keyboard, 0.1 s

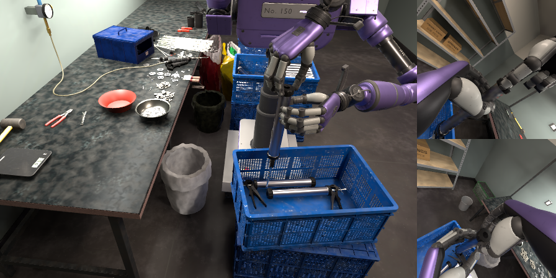R 306 531 1007, 0 100 3, -91 1 -42, 53, tips 27 41 218, 42 119 220, 11 121 219, -18 75 98, -39 73 89. L 312 621 1007, -99 3 12, 12 -1 99, 44, tips 24 -46 217, 36 -116 219, 7 -116 219, -21 -116 213, -48 -115 191. Camera 1635, 0 62 79, 100 0 0

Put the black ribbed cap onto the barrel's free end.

R> z3 thumb 0 -2 0 index 0 1 0 middle 0 1 0 L> x15
